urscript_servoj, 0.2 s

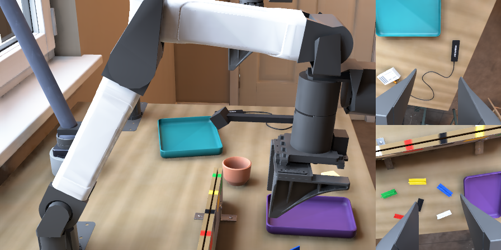R joints 1 29 70 85 90 2, 399 -295 117, -7 -1 -100, 1 100 -1, 75. L joints 7 11 83 86 90 6, 331 261 163, 0 0 -100, 3 100 0, 75. Camera 344 -998 538, -9 91 -40, 100 9 -3
servoj([0.0148, 0.5070, 1.2185, 1.4849, 1.5770, 0.0303]) # right
rq_move(0) # right
servoj([0.1285, 0.1892, 1.4518, 1.5018, 1.5707, 0.0965]) # left
rq_move(0) # left

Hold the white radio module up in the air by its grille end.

servoj([0.1790, 0.2275, 1.4358, 1.4541, 1.5647, 0.0528]) # left
